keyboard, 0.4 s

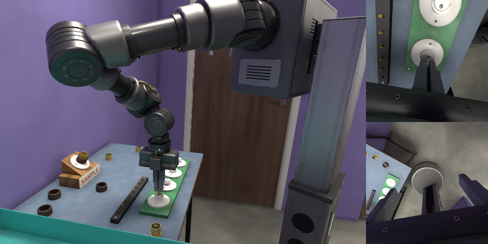R 188 -31 1231, 0 100 0, 85 0 53, 110. L -59 387 647, 0 100 0, 98 0 -19, 3. Camera 453, 1 26 97, 100 -4 0

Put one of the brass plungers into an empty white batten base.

L> f10 x3
